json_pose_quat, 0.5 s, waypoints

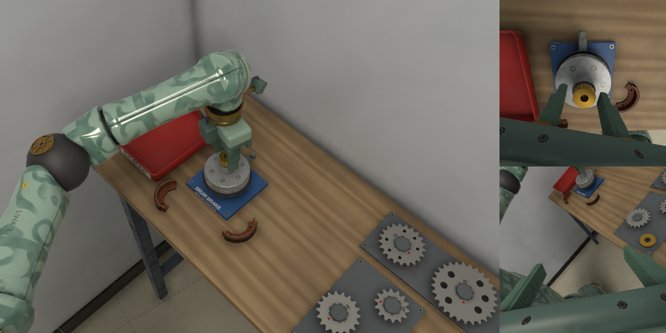R 392 -57 1081, 16 77 -62, 87 -41 -29, 110. L 600 416 923, 0 -2 -100, -10 -99 2, 43. Camera 279 -40 1673, 37 44 -82, 79 -61 3
{"right": {"position": [0.392, -0.057, 1.081], "rotation": [0.336, -0.790, -0.428, -0.281], "gripper": 0.110}, "left": {"position": [0.600, 0.416, 0.923], "rotation": [0.009, 0.999, -0.052, 0.001], "gripper": 0.043}}

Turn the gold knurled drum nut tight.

{"left": {"position": [0.601, 0.415, 0.924], "rotation": [0.008, 0.871, 0.490, -0.002]}}
